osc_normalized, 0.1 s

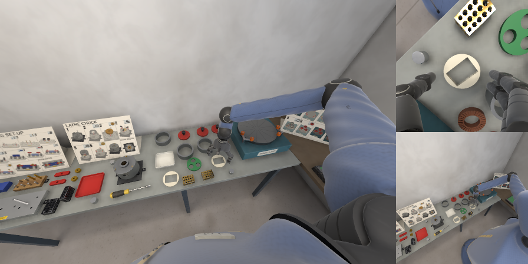R 607 -276 58, 0 0 -100, 67 74 0, 116, tips 0 -70 177, 15 69 178, -15 68 178. Base. Head -12 46. Camera 135 -24 848, 68 -14 -72, -21 -98 0

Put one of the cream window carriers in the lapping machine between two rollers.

[-0.001, 0.000, -0.042, 0.000, 0.000, 0.000, -0.53, 0.000, 0.000, 0.000, 0.000, 0.000, 0.000, 0.000, 0.000, 0.000, 0.000, 0.000, 0.000, 0.000, 0.000]
